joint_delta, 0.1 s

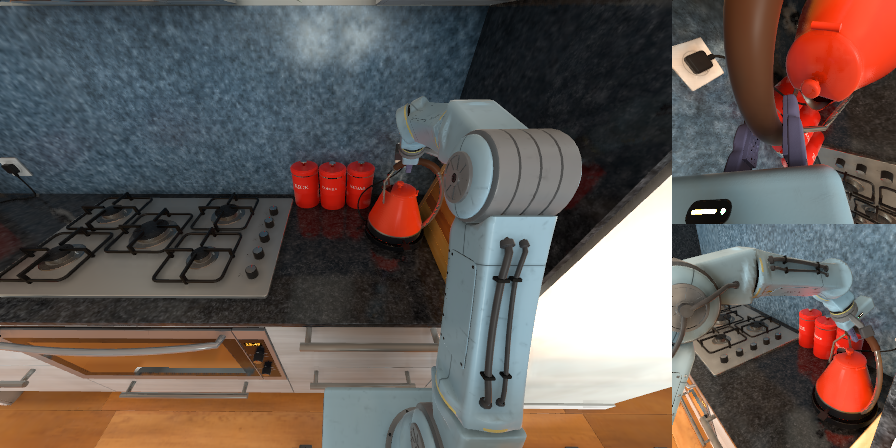R joints -1 22 -1 80 -30 57 -84, 668 -38 1167, 49 -21 -85, -84 17 -52, 20. Torso joints 490. Camera 26 185 1487, 76 0 -65, 0 -100 0

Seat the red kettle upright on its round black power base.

R499497499508499494504481
